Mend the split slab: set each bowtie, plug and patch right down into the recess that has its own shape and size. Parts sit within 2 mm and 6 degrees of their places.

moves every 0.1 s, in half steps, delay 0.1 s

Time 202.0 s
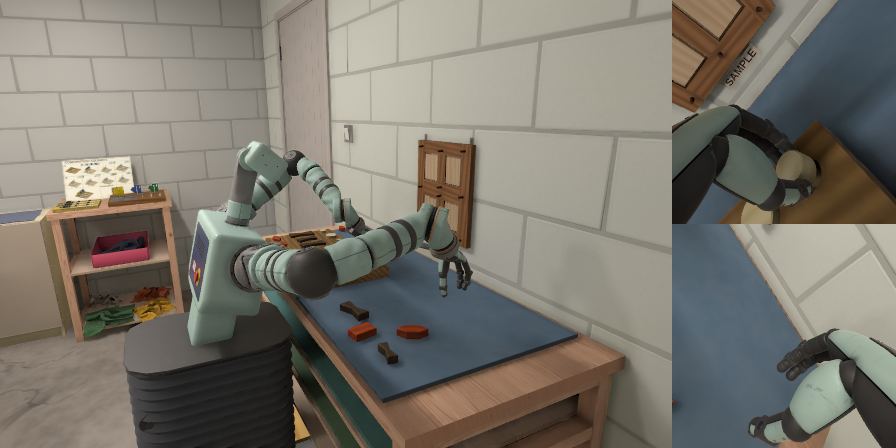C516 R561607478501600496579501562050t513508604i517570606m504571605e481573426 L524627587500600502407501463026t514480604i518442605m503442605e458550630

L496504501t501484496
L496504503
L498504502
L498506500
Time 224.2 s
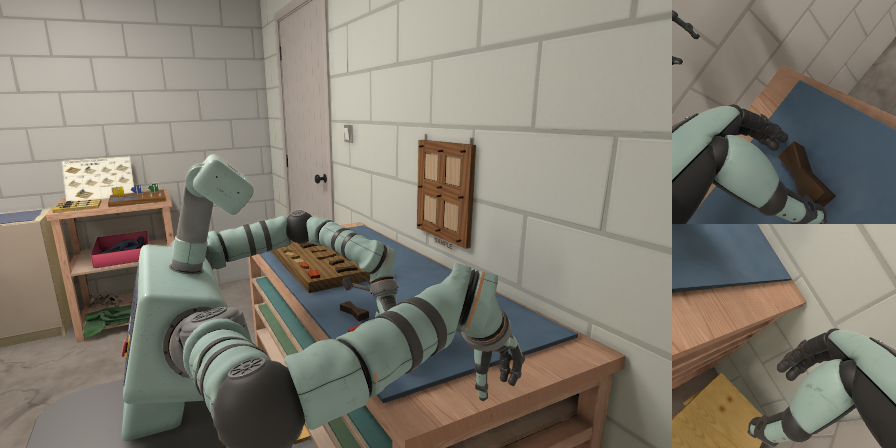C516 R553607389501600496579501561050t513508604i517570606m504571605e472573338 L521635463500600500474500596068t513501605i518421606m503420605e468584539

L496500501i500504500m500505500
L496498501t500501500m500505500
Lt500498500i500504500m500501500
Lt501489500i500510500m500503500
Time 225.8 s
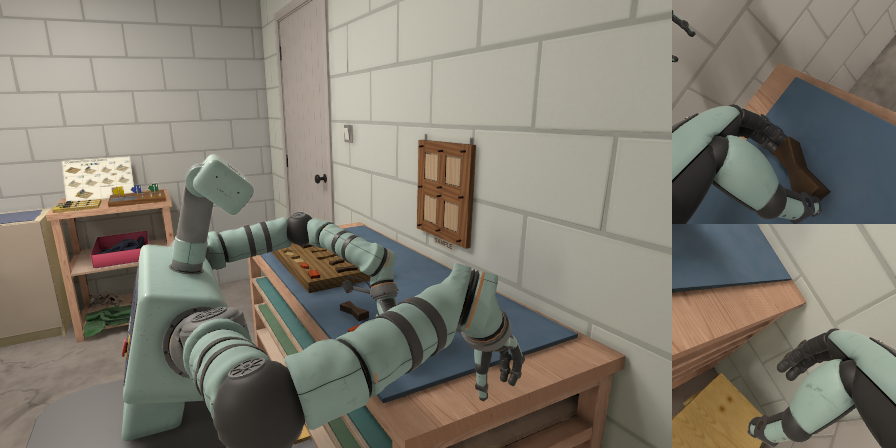C516 R553607389501600496579501561050t513508604i517570606m504571605e472573338 L521636463500600500474500596054t513494604i517428605m503427605e468585540

L490442522500490500500
L484434552500482500500
L477446580500476500500e455454564
L472470597500472500500t501478498i500515499m501507499e445464574
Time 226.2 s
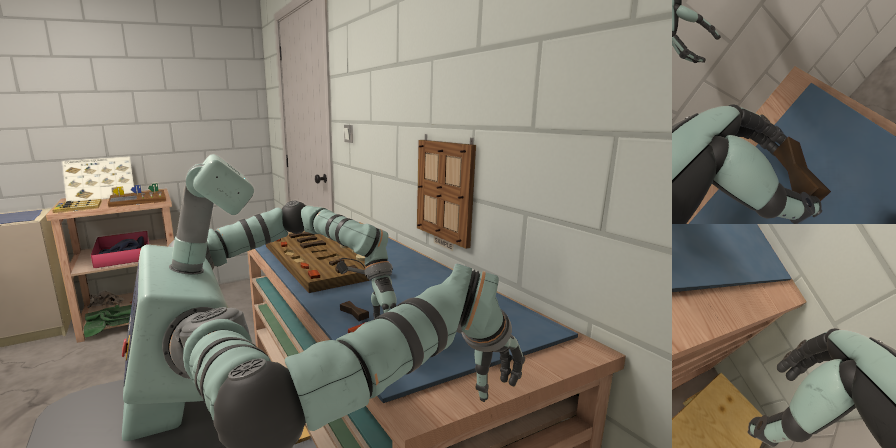C516 R553607389501600496579501561050t513508604i517570606m504571605e472573338 L519624471500600500464500593054t513494605i517428605m503427605e464578545

L470488606500472500500t501478497e439478575
L470494608500474500500e434486572
L470498608500474502500t501477497
L470500608500472502500t501478497
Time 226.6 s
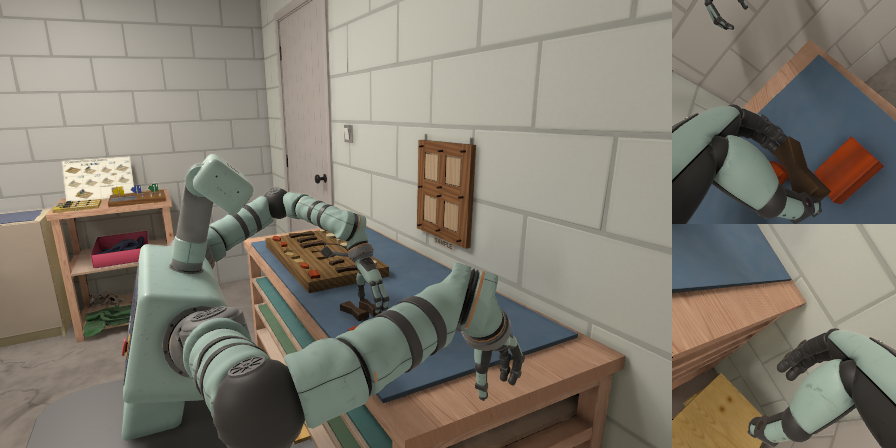C516 R553607389501600496579501561050t513508604i517570606m504571605e472573338 L513622494501600499445501584054t513494604i518428605m504427605e450571562

L470500608500472502500
L470498608500474502500t501480498
L470498608502474500500i500514499m500506499e428498538
L470498608502472500500t500481498i500513499e427496532
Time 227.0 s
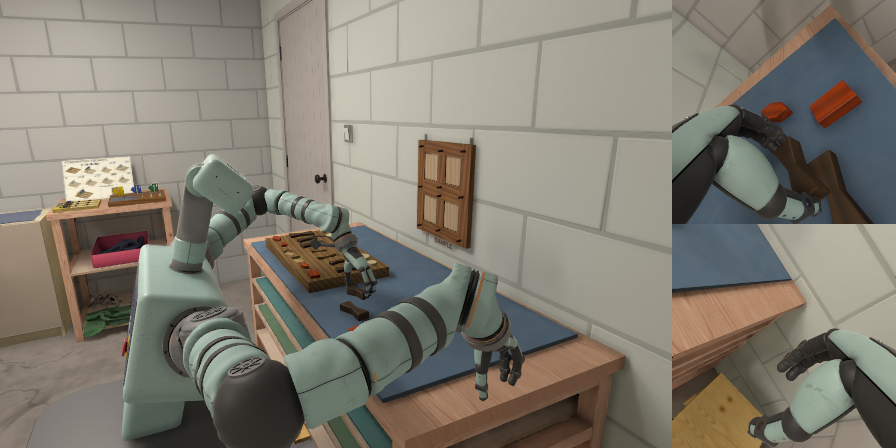C516 R553607389501600496579501561050t513508604i517570606m504571605e472573338 L507622518500600499429501570054t513494604i518428605m504427605e433571575

L470498606500472502500t500482498e430502528
L470498606500474502500
L471498605500474500500
L472498607502474500500
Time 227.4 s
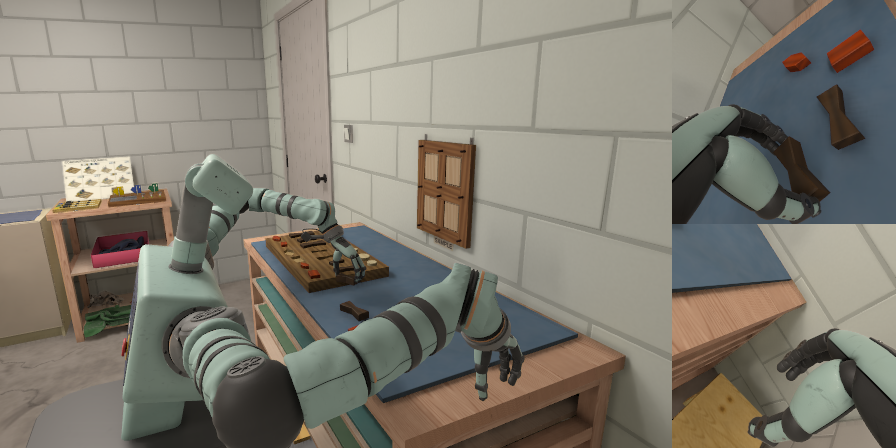C516 R553607389501600496579501561050t513508604i517570606m504571605e472573338 L501622541500600499416501554054t512494604i518428605m504427605e416571582

L471496605502474502500t502482498i499512499
L471496605500472502500t502482499
L470498606500472500500m500505499
L470498606502472500500
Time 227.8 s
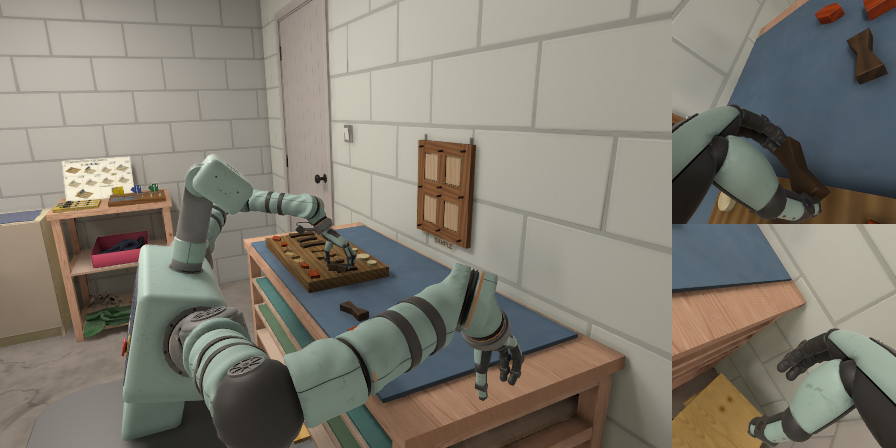C516 R553607389501600496579501561050t513508604i517570606m504571605e472573338 L495622565500600499406500535054t513495604i518428605m504427605e403573585

L471496605502474500500
L471496603500474500500t501480498i500513499m500506499
L471498603500472500500t501478498i500514499
L471498605502472500500i500515499e489498498
